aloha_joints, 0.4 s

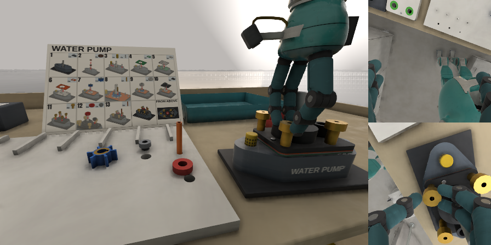R joints 69 95 -47 137 102 -88 98, 310 -294 111, -1 0 -100, 80 -60 0, 21, tips 0 -19 145, 12 19 146, -12 19 145. L joints 139 85 -82 101 -51 115 -36, 344 276 398, 0 0 -100, 0 -100 0, 126, tips 0 75 145, 12 -74 147, -12 -74 147. Torso joints 469. Base. Head -29 18. Camera 190 -45 183, 83 -45 -31, -48 -88 0
[2.430, 1.480, -1.430, 1.754, -0.883, 2.012, -0.633, 1.00, 0.000, 0.075, 0.145, 0.012, -0.074, 0.147, -0.012, -0.074, 0.147, 1.198, 1.663, -0.819, 2.392, 1.784, -1.532, 1.708, 0.17, 0.000, -0.019, 0.145, 0.012, 0.019, 0.146, -0.012, 0.019, 0.145, 0.469, 0.000, 0.000, 0.000, -0.499, 0.319]

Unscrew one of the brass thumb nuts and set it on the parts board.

[2.430, 1.480, -1.430, 1.755, -0.883, 2.011, -0.633, 1.00, 0.000, 0.075, 0.145, 0.012, -0.074, 0.147, -0.012, -0.074, 0.147, 1.194, 1.666, -0.819, 2.395, 1.781, -1.528, 1.688, 0.10, 0.000, -0.013, 0.143, 0.012, 0.014, 0.145, -0.012, 0.015, 0.145, 0.469, 0.000, 0.000, 0.000, -0.496, 0.317]
